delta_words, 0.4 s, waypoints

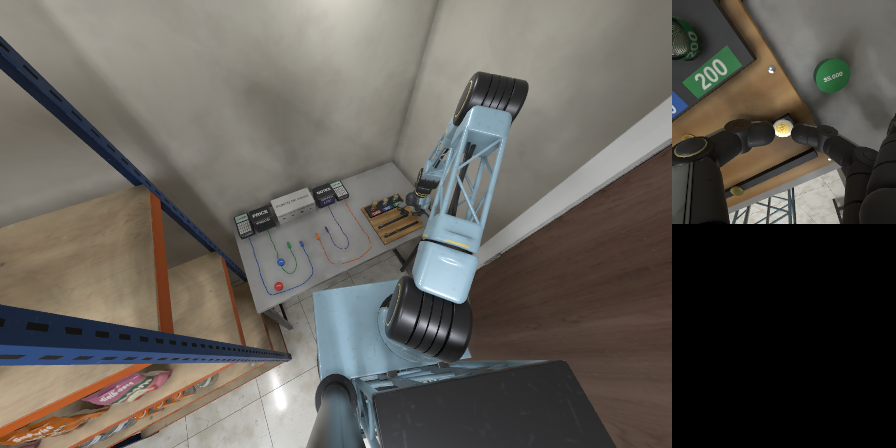R 401 1004 677, 0 100 0, 99 0 -17, 16, tips 0 -22 158, 30 123 158, 0 18 160, -30 124 157. Base. Camera 1827, 0 85 52, 100 0 0

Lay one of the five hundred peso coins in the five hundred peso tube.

R up 3 close 16t500501498i500497503m500495498r500494504 B500500500
